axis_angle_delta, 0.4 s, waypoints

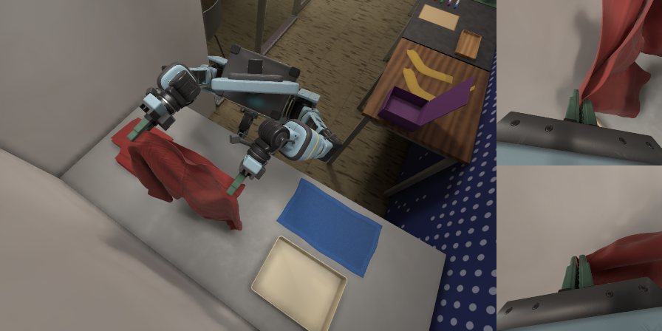R 700 -124 1353, 95 -25 -20, -21 -1 -98, 3. L 686 179 1265, 83 -22 -51, -55 -23 -80, 3. Base. Camera 870 302 1907, -40 -16 -90, -45 89 4

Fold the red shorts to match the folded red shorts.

right position: 0.9 0.1 -1.6; rotation: -0.02 1.00 0.00 2.9
left position: 1.5 1.8 3.4; rotation: 0.77 -0.59 0.25 12.5; gripper: 0.1
base: 0.0 0.0 0.0
